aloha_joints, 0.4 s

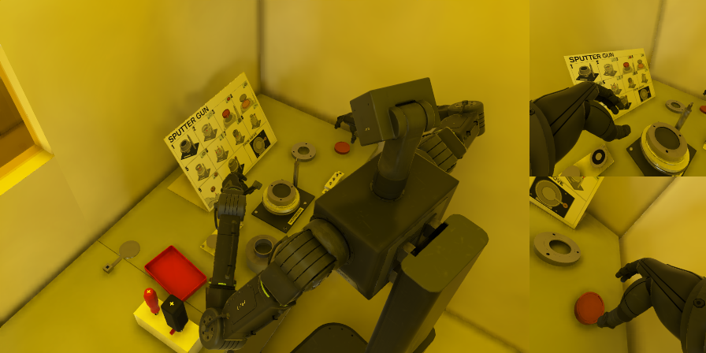R joints 25 76 -54 90 39 -21 48, 508 -471 76, 16 0 -99, 98 -9 16, 72, tips 13 -3 104, 20 82 106, 5 81 105, -8 34 56, -18 33 50. L joints 15 32 -30 128 34 -60 58, 462 39 214, 6 -68 -73, -99 4 -12, 27, tips 12 -19 104, 20 -59 105, 6 -59 105, -9 -34 56, -18 -33 50. Torso joints 846. Base. Camera -237 588 1249, 50 -44 -75, -66 -75 0
[0.260, 0.554, -0.516, 2.226, 0.592, -1.039, 1.017, 0.34, 0.012, -0.019, 0.104, 0.020, -0.059, 0.105, 0.006, -0.059, 0.105, -0.009, -0.034, 0.056, -0.018, -0.033, 0.050, 0.441, 1.331, -0.948, 1.576, 0.679, -0.370, 0.836, 0.89, 0.013, -0.003, 0.104, 0.020, 0.082, 0.106, 0.005, 0.081, 0.105, -0.008, 0.034, 0.056, -0.018, 0.033, 0.050, 0.846, 0.000, 0.000, 0.000]

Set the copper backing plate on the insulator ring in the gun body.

[0.246, 0.543, -0.412, 2.230, 0.657, -1.093, 1.155, 0.34, 0.012, -0.019, 0.104, 0.020, -0.060, 0.105, 0.006, -0.060, 0.106, -0.009, -0.034, 0.056, -0.018, -0.033, 0.049, 0.638, 1.266, -1.135, 1.434, 1.239, -0.434, 0.187, 0.89, 0.013, -0.003, 0.104, 0.020, 0.082, 0.106, 0.005, 0.081, 0.105, -0.009, 0.034, 0.055, -0.017, 0.033, 0.050, 0.846, 0.000, 0.000, 0.000]
